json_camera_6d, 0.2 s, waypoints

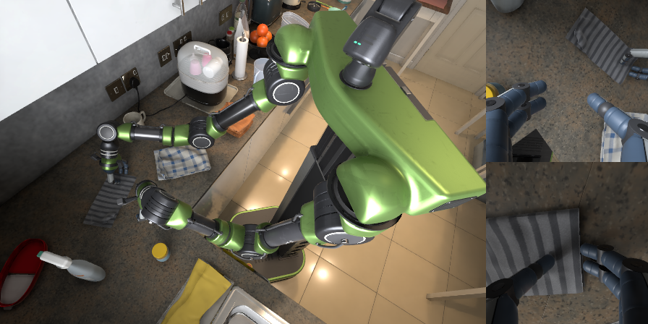R -537 63 1066, -10 56 83, 17 -81 56, 32, tips 0 -24 145, 12 25 146, -12 27 146. L -355 151 844, -50 42 76, -31 -90 30, 50, tips 0 34 145, 12 -33 146, -12 -33 147. Base. Camera 1903, 9 -54 -84
{"right": {"position": [-0.537, 0.063, 1.066], "rotation": [-0.980, -0.197, 0.018, 0.173, -0.808, 0.563], "gripper": 0.032, "thumb": [0.000, -0.024, 0.145], "index": [0.012, 0.025, 0.146], "middle": [-0.012, 0.027, 0.146]}, "left": {"position": [-0.355, 0.151, 0.844], "rotation": [-0.809, 0.092, -0.580, -0.315, -0.902, 0.296], "gripper": 0.050, "thumb": [0.000, 0.034, 0.145], "index": [0.012, -0.033, 0.146], "middle": [-0.012, -0.033, 0.147]}, "base": [0.000, 0.000, 0.000]}

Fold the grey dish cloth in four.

{"right": {"position": [-0.537, 0.068, 1.067], "rotation": [-0.980, -0.197, 0.019, 0.173, -0.804, 0.568], "gripper": 0.025, "thumb": [0.000, -0.020, 0.145], "index": [0.012, 0.021, 0.146], "middle": [-0.012, 0.023, 0.146]}, "left": {"position": [-0.355, 0.151, 0.844], "rotation": [-0.809, 0.092, -0.580, -0.315, -0.902, 0.296], "gripper": 0.049, "thumb": [0.000, 0.034, 0.145], "index": [0.012, -0.033, 0.146], "middle": [-0.012, -0.033, 0.146]}, "base": [0.000, 0.000, 0.000]}
